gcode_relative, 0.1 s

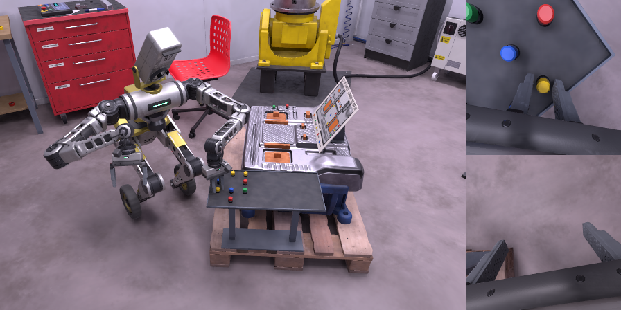R 388 -283 613, 39 -23 -89, -50 -87 0, 110. L 507 55 500, 14 -2 -99, -9 -100 1, 29. Base. Camera 1522 -571 1505, -67 47 -57, 58 82 -1

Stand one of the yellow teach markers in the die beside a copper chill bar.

T2 G91 G1 X0.5 Y0.1 Z0.3 A0.0 B0.0 C0.0 S0.2
